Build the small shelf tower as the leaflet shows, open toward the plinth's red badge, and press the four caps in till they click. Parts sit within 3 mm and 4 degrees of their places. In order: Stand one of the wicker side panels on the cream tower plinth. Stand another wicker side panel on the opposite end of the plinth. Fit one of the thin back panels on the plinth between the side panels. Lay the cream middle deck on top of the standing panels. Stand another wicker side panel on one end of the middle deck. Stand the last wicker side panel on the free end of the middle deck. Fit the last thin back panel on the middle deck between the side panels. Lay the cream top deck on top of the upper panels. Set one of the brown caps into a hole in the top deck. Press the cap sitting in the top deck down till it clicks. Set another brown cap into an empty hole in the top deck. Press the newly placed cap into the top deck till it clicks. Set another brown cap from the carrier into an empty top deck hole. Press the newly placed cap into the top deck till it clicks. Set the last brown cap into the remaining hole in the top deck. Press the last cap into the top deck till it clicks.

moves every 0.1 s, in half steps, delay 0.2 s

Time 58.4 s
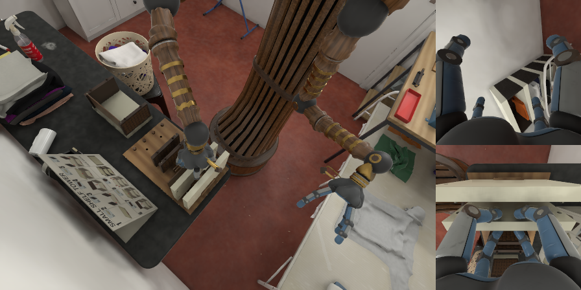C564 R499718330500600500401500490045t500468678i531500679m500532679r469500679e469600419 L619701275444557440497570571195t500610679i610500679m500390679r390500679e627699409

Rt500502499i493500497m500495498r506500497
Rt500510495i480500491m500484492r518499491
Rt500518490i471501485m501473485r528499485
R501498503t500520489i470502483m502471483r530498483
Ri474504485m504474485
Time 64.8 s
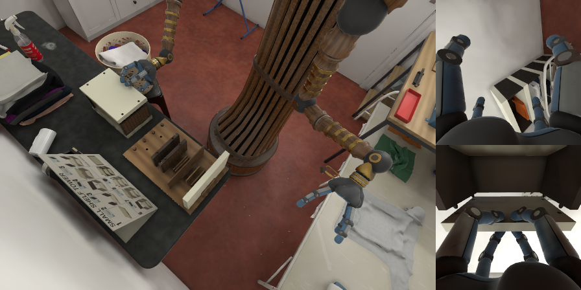C564 R407723438437501422554429455032t500473676i524497677m498525677r476503677e473649563 L619701276444557440497571571195t500610679i610500679m500390679r390500679e627699409

R498510499496500505500t498519489e518528491
R501510498t498520489m518475483e511522490
R502512501t498520489
R503512499t498520489
R502510501t498520489
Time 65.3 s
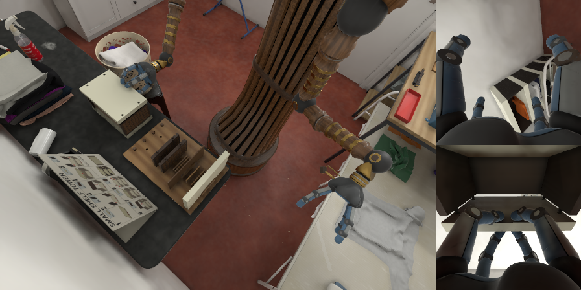C564 R406726438437497422557429458032t500473676i524497677m498525677r476503677e477655561 L619701276444557440497571571195t500610679i610500679m500390679r390500679e627699409

R502508501t498520489
R503506499t498520489
R503502499t498520489
Rt498520489
Rt498520489
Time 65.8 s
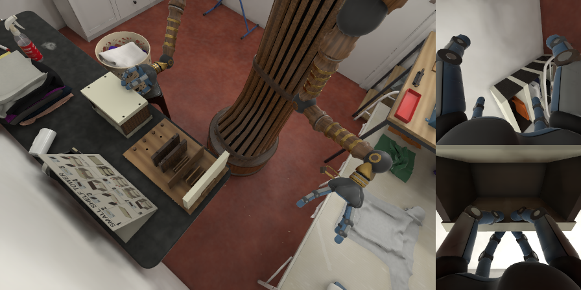C564 R406730437437497422557429458032t500473677i524497677m498525677r476503677e477656559 L619701276444557440497571571195t500610679i610500679m500390679r390500679e627699409

Rt498520489
Rt498520489
Rt498520489
Rt498520489
Rt498520489
Rt498519490i475515485m515475484r525484485
Rt499509496i488505494m504487494r512495494
Rt500499500i500500501m501500500r501500500
Ri501500500m501501500r499500500
Rt500499500i502501500m501502500r499499500
Rt500498499i502501499m502502499r498499499
Rt500497500i504501500m502503500r497499500
Rt500492501i510503501m503508501r491497501
Rt500492501i511504501m503510501r490496501
Rt500495501i507503501m502507501r494497501
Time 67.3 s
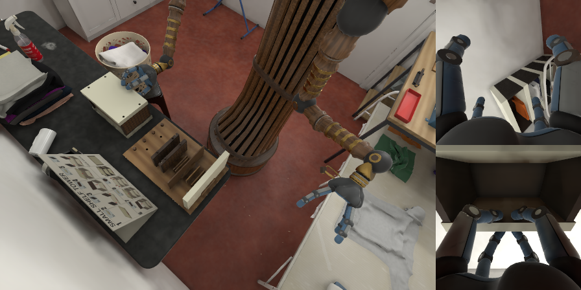C564 R406730437437496422557429458039t500470677i527496677m497528677r472504677e477657559 L619701276444557440497571571195t500610679i610500679m500390679r390500679e627699409

Rt500500501i503501501m501503501
R512500512t500501501
R526500533
R539492534502502487500
R548478521503502466500
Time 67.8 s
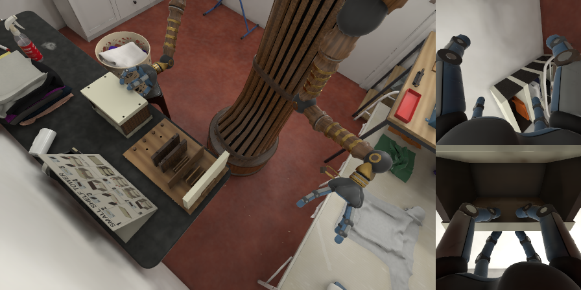C564 R407730438437496422557429458054t500464679i536500678m500537679r464500679e477656560 L619701276444557440497571571195t500610679i610500679m500390679r390500679e627699409

R548470501505502458500
R543470485505502462500e534482545
R539472474505502467500e540500532
R539470474504504469500e523496522
R538468472503504470500e495482511
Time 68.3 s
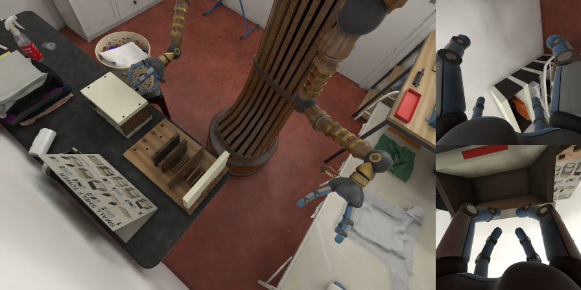C564 R418726442437516424535418454054t500464679i536500679m500537679r464500679e484650574 L619701276444557440497571571195t500610679i610500679m500390679r390500679e627699409

R538472467503504470500e459466494
R538476463504506469500e431454478
R536478462506508469500
R535478459507510468500
R540476448507512463500
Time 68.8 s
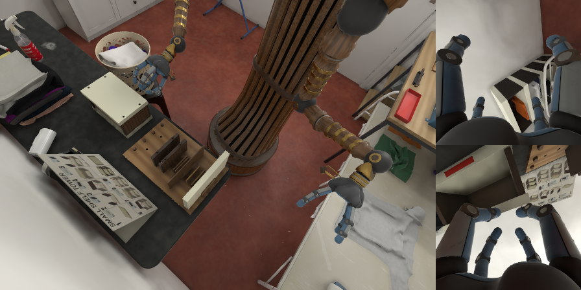C564 R429719433441536428507413451054t500464679i536500679m500537679r464500679e480643575 L619701276444557440497571571195t500610679i610500679m500390679r390500679e627699409

R546476436508516460500
R548476428511520459500e413472403
R550480418513522455500e419482381
R550486409514526453500e431498367
R549492402516530452500e446516354
